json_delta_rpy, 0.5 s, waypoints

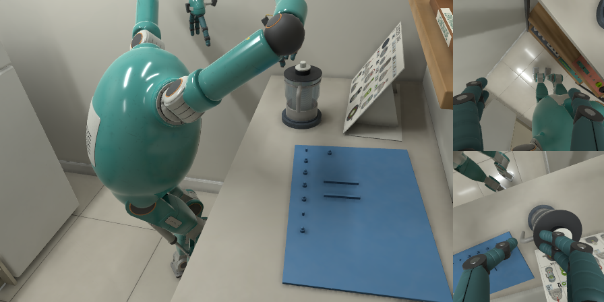R 451 -134 273, 4 2 -100, 82 57 4, 35, tips 0 -27 145, 12 26 146, -12 26 146. L 287 236 278, 0 0 -100, 0 -100 0, 126, tips 0 75 145, 12 -74 147, -12 -74 147. Base. Camera -142 -1112 767, 27 75 -60, 91 -40 -9

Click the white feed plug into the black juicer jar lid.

{"right": {"position": {"x": -26.0, "y": -7.1, "z": 1.7}, "rotation": {"roll": 0.0, "pitch": 0.6, "yaw": 0.0}, "thumb": {"thumb_x": 0.0, "thumb_y": 0.2, "thumb_z": 0.0}, "index": {"index_x": 0.0, "index_y": -0.2, "index_z": 0.0}, "middle": {"middle_x": 0.0, "middle_y": 0.6, "middle_z": -0.1}}, "left": {"position": {"x": 0.1, "y": 0.2, "z": 0.0}}, "base": {"forward": -0.1, "left": 0.0, "turn_left": 0.0}}
